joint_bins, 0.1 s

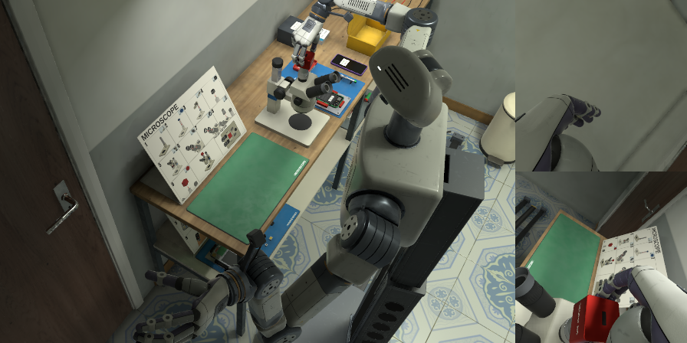R joints 102 101 -105 83 125 -82 -85, 357 -579 1133, 0 0 -100, 45 89 0, 48, tips 15 15 124, 24 75 125, 6 81 125, -10 40 61, -21 40 55. L joints 25 19 35 142 -15 -63 82, 416 523 1480, 95 27 17, 31 -88 -35, 96, tips 15 12 123, 21 -106 124, 4 -106 125, -13 -107 122, -28 -104 102. Torso joints 863. Base. Camera 187 784 2241, 14 -59 -79, -96 -27 4

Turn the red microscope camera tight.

131 140 127 144 111 149 170 87 128 128 128 128 128 128 128 128 128 128 128 128 128 128 127 127 127 128 128 128 129 128 255 128 128 128 128 128 128 128 128 128 128 128 128 128 128 128 129 128 128 128
